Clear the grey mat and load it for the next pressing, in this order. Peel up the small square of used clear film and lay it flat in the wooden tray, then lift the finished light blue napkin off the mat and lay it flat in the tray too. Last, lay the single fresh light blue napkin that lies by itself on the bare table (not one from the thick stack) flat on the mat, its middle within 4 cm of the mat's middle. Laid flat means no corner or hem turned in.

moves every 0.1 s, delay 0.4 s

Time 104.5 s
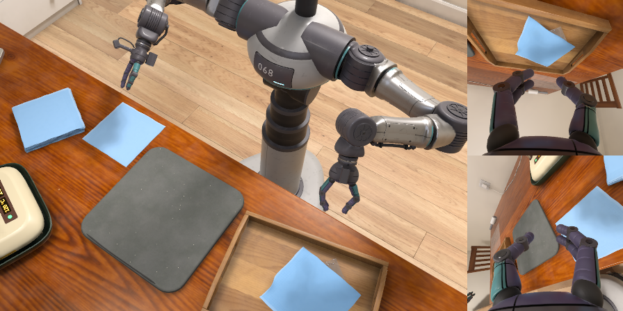C556 R433711448463553424463567565026t500481596i508518597m492518597e453701534 L551708361485582444596500473026t500519596i508482597m492482597e610687396

R494517505501513487500
R494518505501513488500
R494522504500513488500
R494526503500513487500
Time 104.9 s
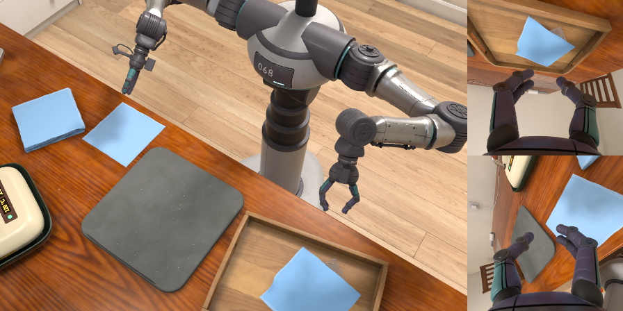C556 R430718451460562433491570570026t500481596i508518597m492518597e452701534 L551708361485582444596500473026t500519596i508482597m492482597e610687396

R495527501501512488500
R496526500501511489500
R497522500501509491500
R498516500500507494500
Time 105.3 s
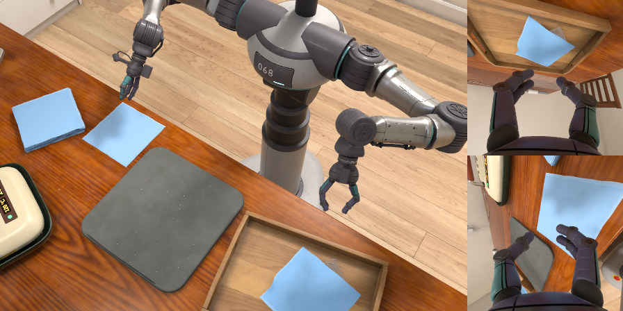C556 R427727453460571441519569570026t500481596i508518597m492518597e451700533 L551708361485582444596500473026t500519596i508482597m492482597e610687396

R499509500500504497500
hold
hold
hold
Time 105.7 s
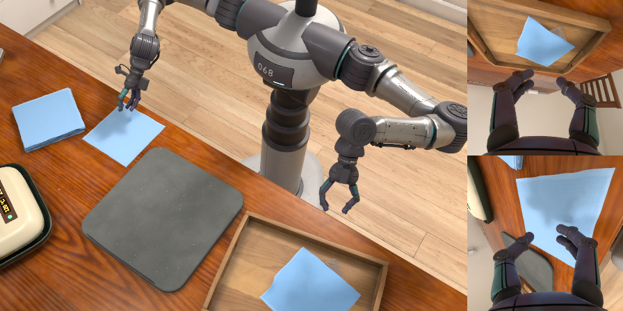C556 R425739453463578449542563566026t500481596i508518597m492518597e449697530 L551708361485582444596500473026t500519596i508482597m492482597e610687396

R500507501500499499500
R499514501
R499514500
R500512500
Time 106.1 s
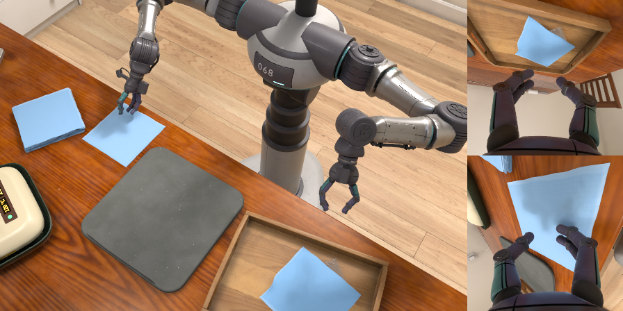C556 R425741453464579450546562564026t500481596i508518597m492518597e448696529 L551708361485582444596500473026t500519596i508482597m492482597e610687396

R501507500
hold
R500501500
Ri500503501m500503501
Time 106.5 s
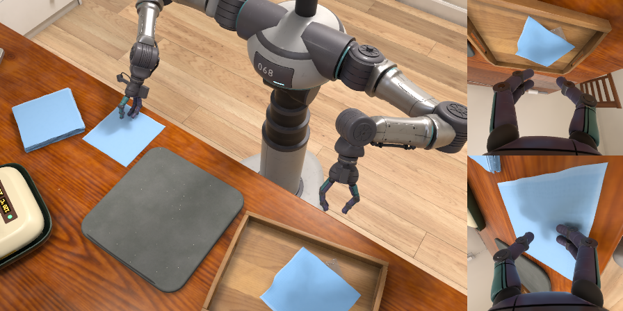C556 R425746453465579450546561564026t500481596i508518597m492518597e447696528 L551708361485582444596500473026t500519596i508482597m492482597e610687396

R500501501i500504501m500504501
R502501502500501500500
R506501504500503501500i500505501m500505501
R511501508500505500500i500506502
R514501510500505500500m500506502
R513501509500505500500i500507502m500507502
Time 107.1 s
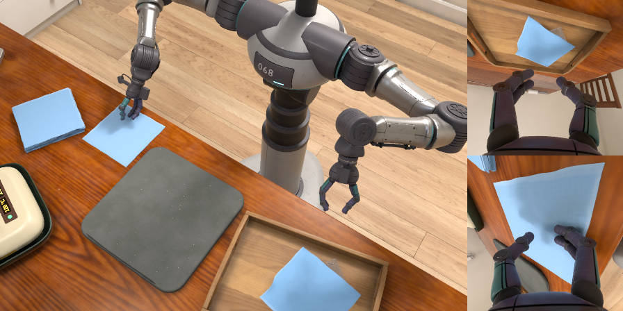C556 R425747453465579450546561564023t500481596i508515596m492516596e447696527 L551708361485582444596500473026t500519596i508482597m492482597e610687396

R510501507500504500500i500508502m500508502
R505501504i500509502
Ri500509501m500509501
Ri500510501
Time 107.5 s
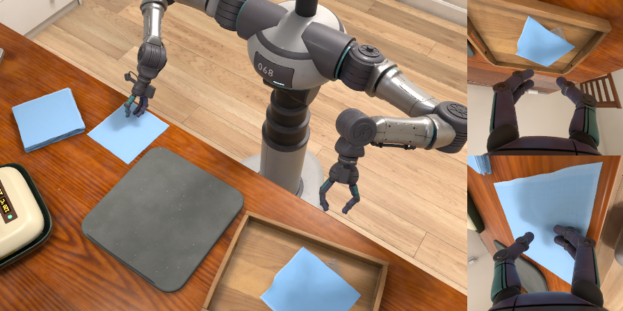C556 R429747456461579452549562562023t500481596i508515596m492515596e449698530 L551708361485582444596500473026t500519596i508482597m492482597e610687396

Rm500509501
R500499500i500510501m500510501
R500497500i500511501m500510502
R499496500
R500495500i500507501
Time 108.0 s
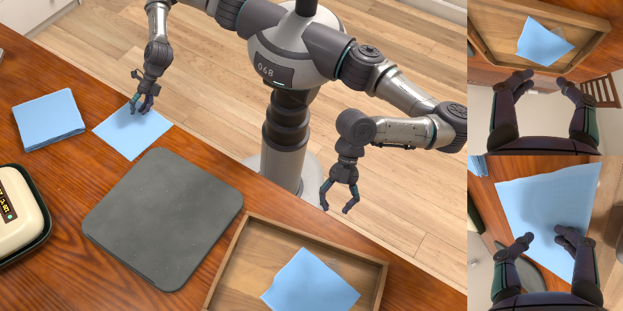C556 R432747458460579453551562560024t500481596i508516596m492516596e451699532 L551708361485582444596500473026t500519596i508482597m492482597e610687396

R500495502i500504501
R499497511501498499500i500497500m500498499
R499499522502496498500i500493499m500494499
R499499526503495498500i500493499m500494499
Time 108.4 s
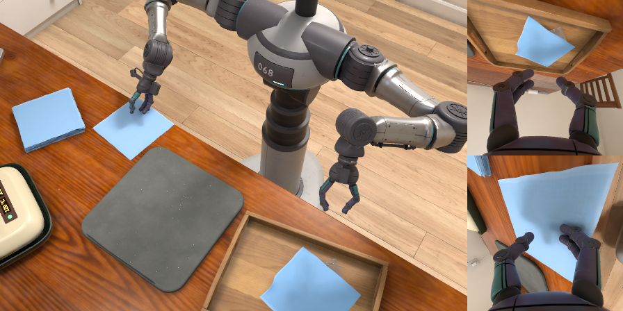C556 R431746458460579453551562560031t500481596i508524597m492523598e451699532 L551708361485582444596500473026t500519596i508482597m492482597e610687396

R499500526503495498500
R499502526503495498500
R499505525503495498500m500498500
R500509515503496498500i500499500
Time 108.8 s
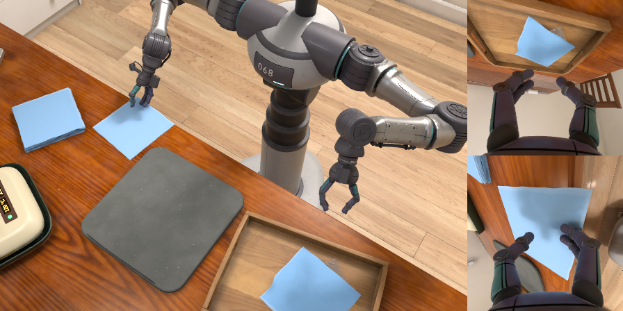C556 R431745464463580453550559563029t500481596i508522597m492522597e456703537 L551708361485582444596500473026t500519596i508482597m492482597e610687396

R500511504503496498500
R500512500
R500511500
R500506500
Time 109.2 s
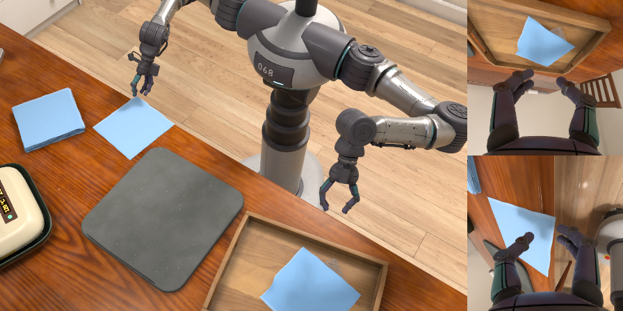C556 R431746475469584455547555569027t500481596i508519597m492519597e466706545 L551708361485582444596500473026t500519596i508482597m492482597e610687396

R500502499
hold
hold
R497499495500502499500
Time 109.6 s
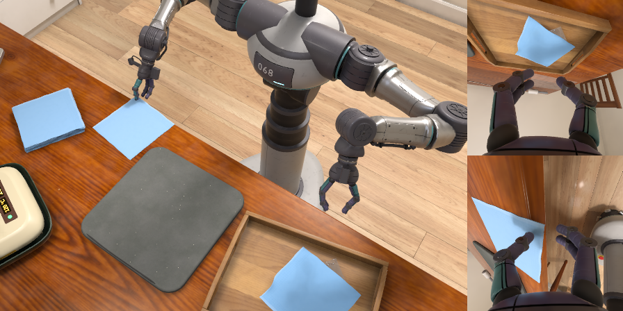C556 R431751475472585455545553572026t500481596i508518597m492518597e465706545 L551708361485582444596500473026t500519596i508482597m492482597e610687396

R494499490500503499500
R493499489500502500500
R494498490
R495498492
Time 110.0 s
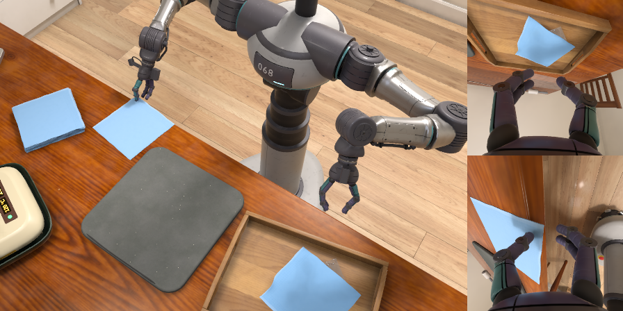C556 R431752475472585456546553572026t500481596i508518597m492518597e465706545 L551708361485582444596500473026t500519596i508482597m492482597e610687396

R497499494
R498498497
R499498499
hold
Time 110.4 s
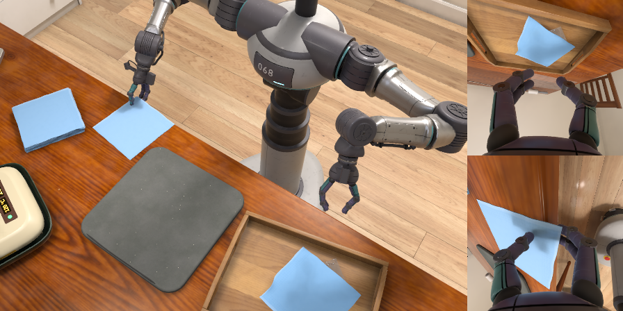C556 R428751470471585456548552571026t500481596i508518597m492518597e460705541 L551708361485582444596500473026t500519596i508482597m492482597e610687396

hold
R501498500499501501500
R501498501t500502500i500498500m500497500
R501498502t500505500i500495500m500494500
R502498502t500505500i500495500
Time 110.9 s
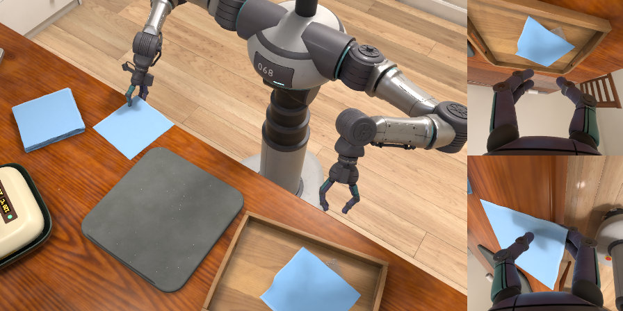C556 R427750469471585456548552571026t500481596i508518597m492518597e458704539 L551708361485582444596500473026t500519596i508482597m492482597e610687396

R502498502t500505500i500495500m500494500
R502499503t500505500i500495500m500499499
R502499503t500505500i500494500
R501499502t500505500i500494500
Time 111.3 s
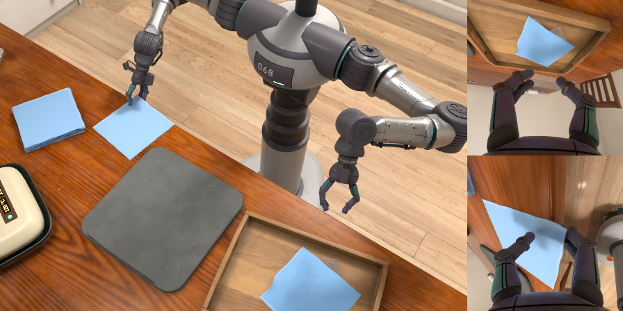C556 R427750469470585456548553570022t500483596i508517597m492516597e459704540 L551708361485582444596500473026t500519596i508482597m492482597e610687396

R501499502t500505500i500494500m500501500
Rt500505500i500494500
Rt500505500i500494500
Rt500505500i500494500
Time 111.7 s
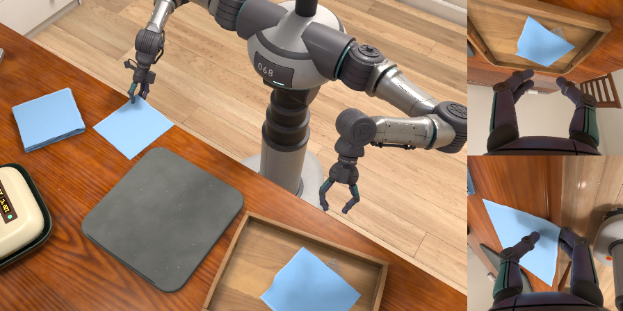C556 R428749470470584456548553570011t500489596i508511597m492512597e460705541 L551708361485582444596500473026t500519596i508482597m492482597e610687396

Rt500505500i500494499
Rt500506499i500494499
Rt500504499i500496498m500499500
Rt500503498i500495498m500498500
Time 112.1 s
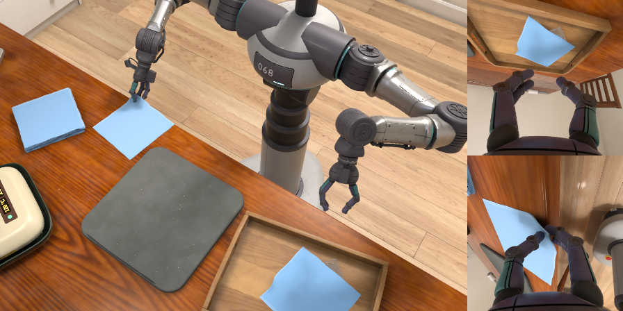C556 R429749471470585456548553570003t500495596i508504597m492513597e461705542 L551708361485582444596500473026t500519596i508482597m492482597e610687396

hold
hold
Rt500499499i500499499
Rt500494500i500506499m500501500
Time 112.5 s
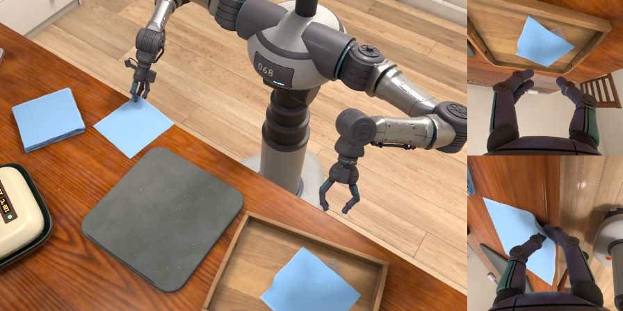C556 R429749471470585456548553570000t500497597i508503598m492512597e461705542 L551708361485582444596500473026t500519596i508482597m492482597e610687396

Rt500491499i500510499
Rt500491500i500510499
hold
Rt500498500i500503500
hold
Rt500503500i500498500m500498500
Rt500505500i500495500m500495500
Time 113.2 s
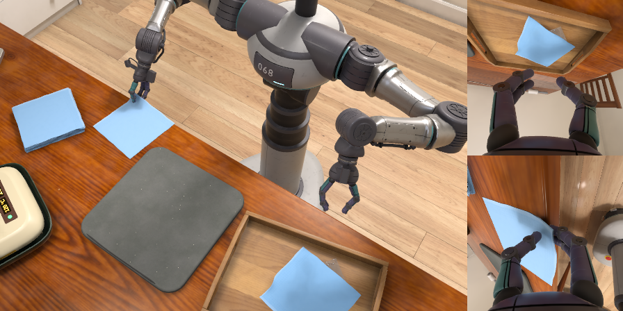C556 R429749471470585456548553570011t500489596i508510597m492512597e461705542 L551708361485582444596500473026t500519596i508482597m492482597e610687396

Rt500505500i500495500
Rt500505500i500495500m500495500
Rt500505500i500495500m500495500
Rt500505500i500495500m500495500
Rt500505500i500495500m500495500
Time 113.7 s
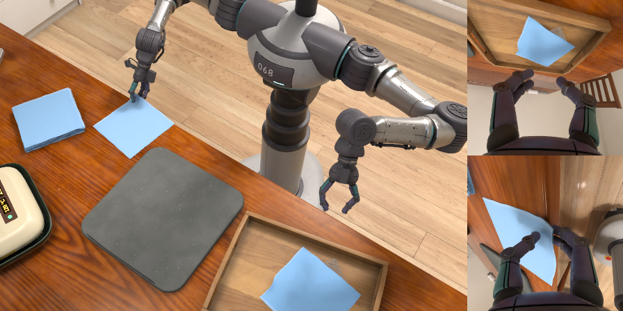C556 R429749471470585456548553570009t500490596i508510597m492510597e461705542 L551708361485582444596500473026t500519596i508482597m492482597e610687396

Rt500505500i500494500m500495500
Rt500506499i500494499m500494499
Rt500507499i500493499m500493499
Rt500505497i500496498m500496498
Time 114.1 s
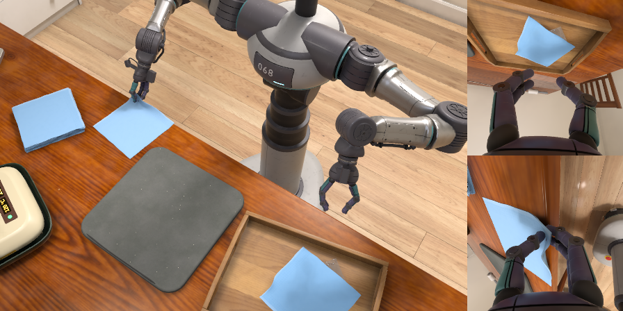C556 R429749471470585456548553570000t500495596i508505597m492505597e461705542 L551708361485582444596500473026t500519596i508482597m492482597e610687396

Rt500506497i500495498m500495498
R500498500t500507497
R500492500
R501488499501499502500
R501488498503497504500
R500490496505496506500
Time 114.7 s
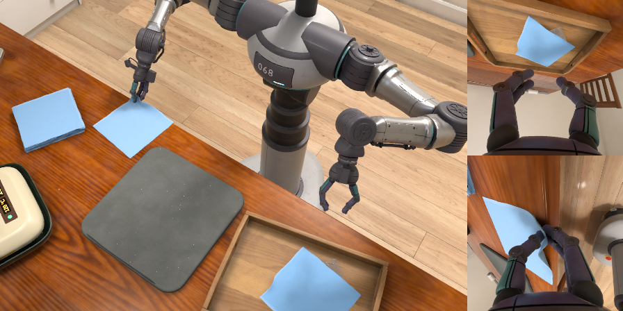C556 R429749471470585456548553570000t500495598i508503598m492504598e461705542 L551708361485582444596500473026t500519596i508482597m492482597e610687396

R500491495506495508500
R500491495507494509500
R500492495507494509500
R500492495507494509500
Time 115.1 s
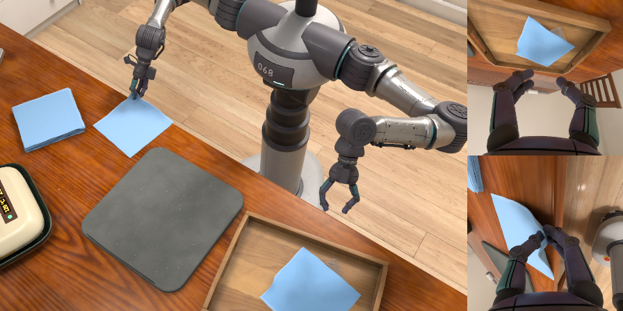C556 R429745471468585457545553572000t500495598i508503598m492504598e460705541 L551708361485582444596500473026t500519596i508482597m492482597e610687396

R501492495508493509500
R501492495508493509500
R500491495507494509500
R500491495507494508500
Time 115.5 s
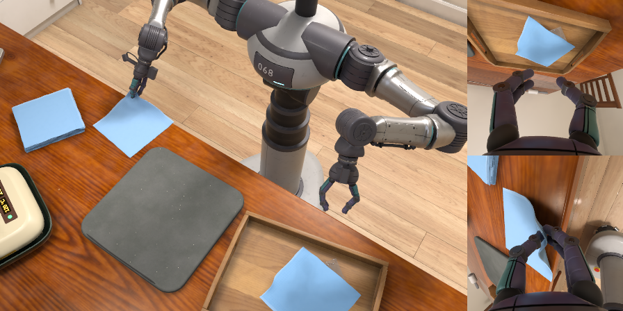C556 R429741468461584463532551580000t500495598i508503598m492504598e457702539 L551708361485582444596500473026t500519596i508482597m492482597e610687396

R500492495507494509500
R501491494507494508500
R501489491509495507500
R500486488512496505500
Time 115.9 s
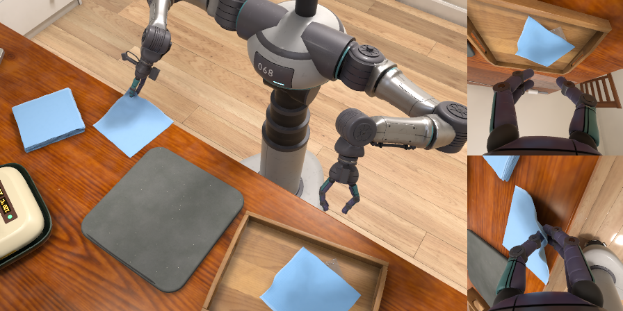C556 R429737466452582468516544588000t500495598i508503598m492504598e453700535 L551708361485582444596500473026t500519596i508482597m492482597e610687396

R499483484514498502500
R500481481515499500500
R500481480515500500500
R500479479515500500500
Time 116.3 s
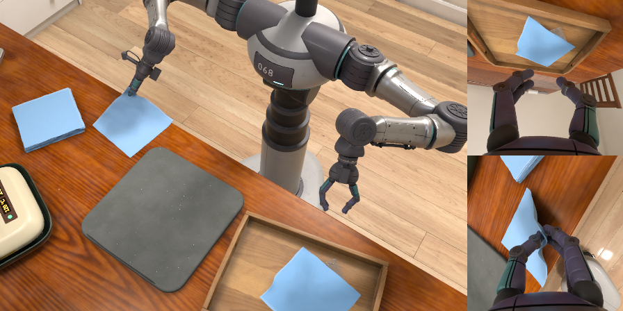C556 R429733463445579473503534594000t500495598i508503598m492504598e449696530 L551708361485582444596500473026t500519596i508482597m492482597e610687396

R500477477516500500500
R500474474514499500500
R500468469510498500500
R501462467507496500500
